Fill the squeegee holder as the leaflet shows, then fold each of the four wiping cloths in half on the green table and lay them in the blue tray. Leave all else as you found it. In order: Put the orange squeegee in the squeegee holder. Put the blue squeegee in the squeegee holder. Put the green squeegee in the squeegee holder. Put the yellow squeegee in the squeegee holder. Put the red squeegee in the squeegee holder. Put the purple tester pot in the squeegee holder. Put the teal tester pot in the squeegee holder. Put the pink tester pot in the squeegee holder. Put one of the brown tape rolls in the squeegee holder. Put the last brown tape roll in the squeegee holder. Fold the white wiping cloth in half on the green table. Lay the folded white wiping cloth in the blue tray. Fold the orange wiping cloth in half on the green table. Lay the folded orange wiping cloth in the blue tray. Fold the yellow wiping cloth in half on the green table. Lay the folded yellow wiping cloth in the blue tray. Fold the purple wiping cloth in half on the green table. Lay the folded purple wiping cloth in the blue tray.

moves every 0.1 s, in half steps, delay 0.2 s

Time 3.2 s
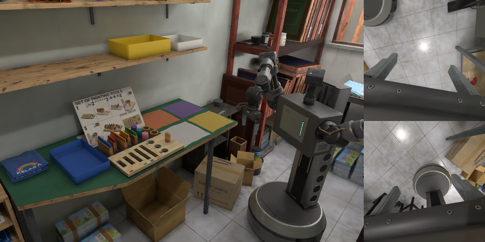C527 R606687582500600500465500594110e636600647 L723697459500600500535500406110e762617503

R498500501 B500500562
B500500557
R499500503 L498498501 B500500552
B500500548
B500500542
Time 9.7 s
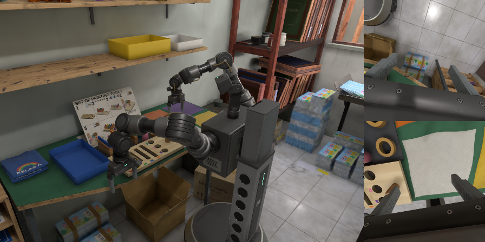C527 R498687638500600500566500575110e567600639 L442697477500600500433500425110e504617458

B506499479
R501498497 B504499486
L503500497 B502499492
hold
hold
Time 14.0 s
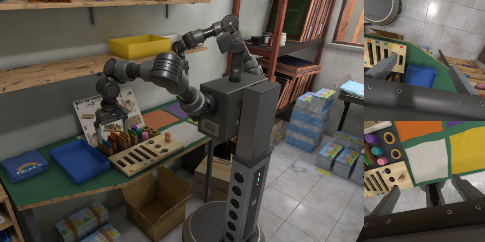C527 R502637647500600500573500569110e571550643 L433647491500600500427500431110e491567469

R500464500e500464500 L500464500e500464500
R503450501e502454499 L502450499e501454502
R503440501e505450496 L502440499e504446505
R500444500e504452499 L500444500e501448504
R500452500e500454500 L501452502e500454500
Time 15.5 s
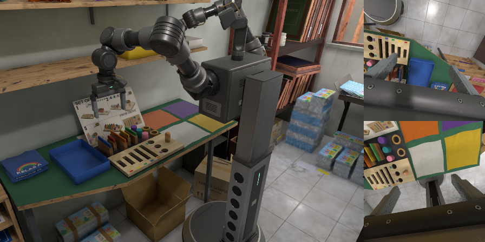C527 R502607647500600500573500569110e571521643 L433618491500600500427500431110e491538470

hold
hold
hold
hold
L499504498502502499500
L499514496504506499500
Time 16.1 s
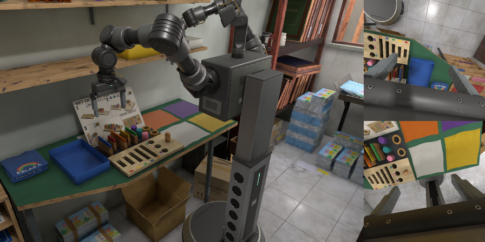C527 R502607647500600500573500569110e571520643 L433617491500600500427500431110e491537469

L497528497507510497500
L494542496509514496500e483540472
L493558498514520497500e475556465
L490574502516528496500e470568462
L489588511519534495500e464578463
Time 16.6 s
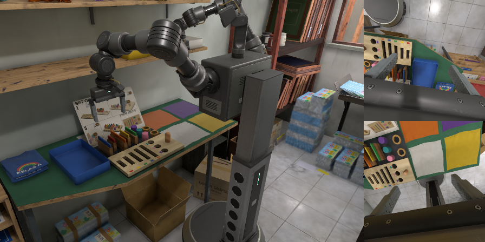C527 R502607647500600500573500569110e571520643 L432623491502600505422505437110e489541466

L489600521522540496500e456590465
R500500500 L490608534523546498500e450598470
L489618549525552499500e441608480
L489622565525558499500e434614491
L492626583526564501500e426620508
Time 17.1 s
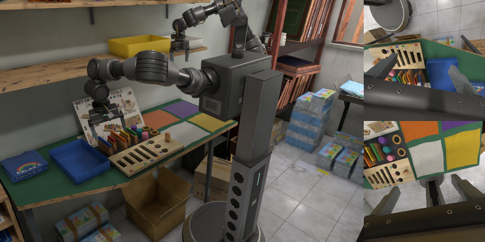C527 R502607647500600500573500569110e571520643 L429647496511597521407517469110e479562458

L494622599526570505500e420618527
L496616615525576509500e418610543
L496604628524582512500e413600562
L499594636523586515500e412586582
L500580637522588517500e416578593
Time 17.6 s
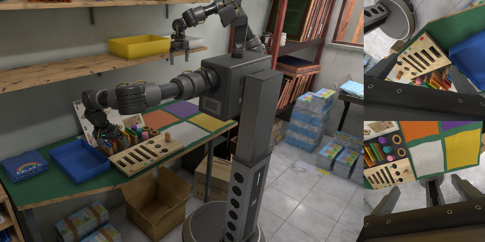C527 R502607647500600500573500569110e571519644 L428678519525591532406515530110e461590461

L499566640520590522500e419560607
L494552640517592526500e426540619
L491536630514592529500e431516626
L487524621512590530500e442500626
L483512610508588531500e454486623
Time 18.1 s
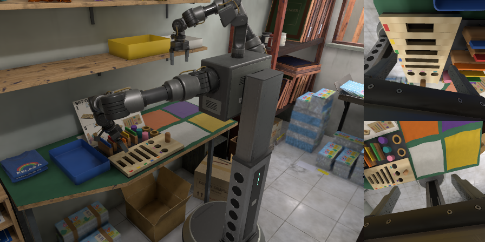C527 R502607647500600500573500569110e571519644 L427695553532591525454492588110e440608486

L478502599505584530500e460478623
L474492587502578532500e473468612
L470484578499570530500e479460605
L469478568498564529500e488460591
L469476557497556525500e495460581
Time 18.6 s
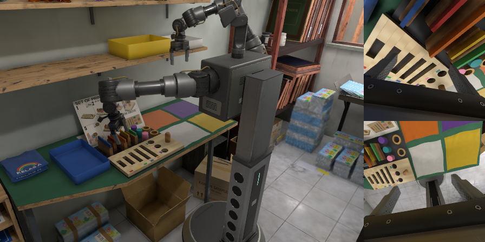C527 R502607647500600500573500569110e571520643 L422697578520597510527485595110e429604517

L471476546495548521500e499466569
L473476536495538519500e501466553
Re500500500 L479480528495528515500e503474542
L486486518497518510500e502482527
L493490509498510505500
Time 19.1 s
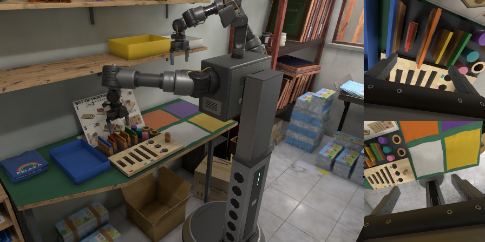C527 R502607647500600500573500569110e571520643 L415691590504600501566497575110e428595536

L499498503499504503500
hold
L500500500
hold
L500500500500500500460
L500504500500500500460
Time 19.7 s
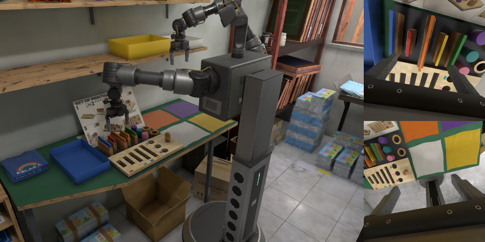C527 R502607647500600500573500569110e571519643 L413690592500600500571500570110e428593540

L498508501500500500460
L497514503500500500460
L495516504500500500460
L495520504500500500460
L495524504500500500464
L496526506
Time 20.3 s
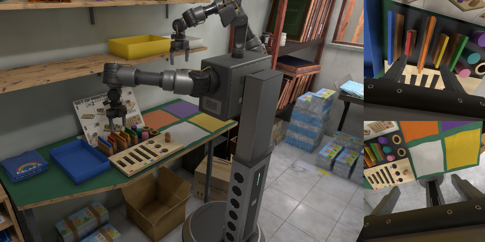C527 R502607647500600500573500569110e571519643 L413692593500600500571500570064e428594541

L496524506
L495520504
L495518504
L495514504
L497512503
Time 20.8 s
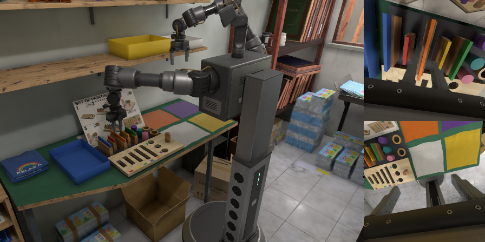C527 R502607647500600500573500569110e571519643 L412698594500600500571500570028e428598544

L500512500
L500514500
L500520500
L501524502
L500528500
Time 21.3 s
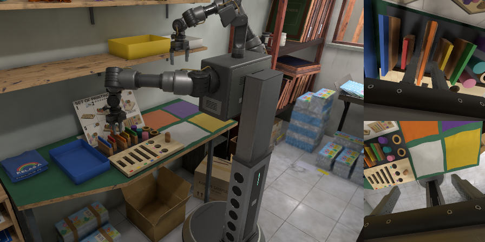C527 R502607647500600500573500569110e571519643 L411702594500600500571500570028e428600545

L500526500
L500522500
L502516499
L502510499
L500504500
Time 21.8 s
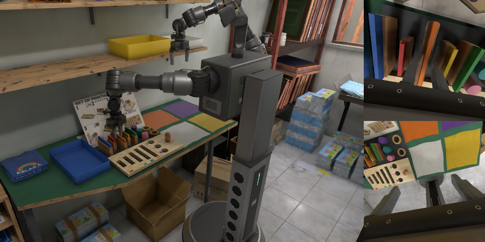C527 R502607647500600500573500569110e571519643 L411708595500600500571500570028e429604547

hold
hold
L500498500500500500472
hold
hold
hold
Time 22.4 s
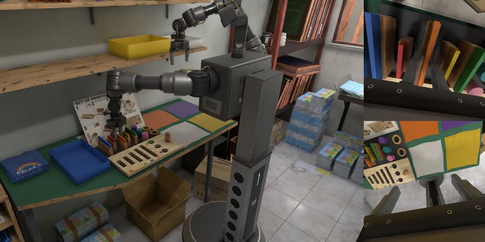C527 R502607647500600500573500569110e571519643 L411709595500600500571500570028e429605547

hold
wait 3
L500492500
L500484500
L500472500
L502466499
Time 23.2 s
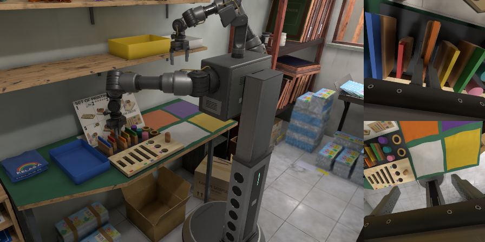C527 R502607647500600500573500569110e571519643 L411709594500600500571500570007e429605547

L506458498
L512458491
L524468478
L539482461500500500500e496480450
L552492447e498488439
